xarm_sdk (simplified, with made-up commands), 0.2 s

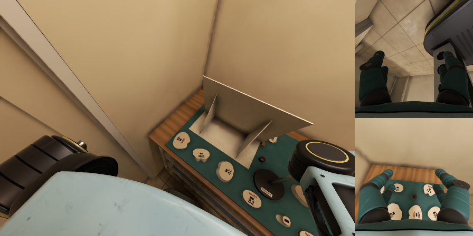R 297 -698 1145, -12 -78 -62, -99 15 0, 83, tips 19 -49 131, 19 50 132, -19 50 132, -19 -50 132. L -78 289 504, -42 -12 -90, 62 -76 -19, 112, tips 19 66 131, 19 -66 131, -19 -66 131, -19 66 131. Base. Head 25 53. Camera 119 31 1473, 54 25 -80, 42 -91 0
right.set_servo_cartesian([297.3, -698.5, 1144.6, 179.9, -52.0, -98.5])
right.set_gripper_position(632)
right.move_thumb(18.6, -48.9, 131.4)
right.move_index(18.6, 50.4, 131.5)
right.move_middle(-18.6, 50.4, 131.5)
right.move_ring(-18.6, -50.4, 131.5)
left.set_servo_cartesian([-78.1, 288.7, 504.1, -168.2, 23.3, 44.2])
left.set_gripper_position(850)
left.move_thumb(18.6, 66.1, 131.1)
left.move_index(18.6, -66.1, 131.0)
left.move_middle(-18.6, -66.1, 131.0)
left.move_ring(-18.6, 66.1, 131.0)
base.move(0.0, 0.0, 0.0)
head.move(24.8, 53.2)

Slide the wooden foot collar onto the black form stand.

right.set_servo_cartesian([297.4, -698.3, 1082.0, 180.0, -52.0, -98.6])
right.set_gripper_position(481)
right.move_thumb(18.6, -37.9, 131.4)
right.move_index(18.6, 39.4, 131.5)
right.move_middle(-18.6, 39.4, 131.5)
right.move_ring(-18.6, -39.4, 131.5)
left.set_servo_cartesian([-78.2, 288.8, 504.1, -168.3, 23.2, 44.2])
base.move(-0.1, 0.0, 0.0)
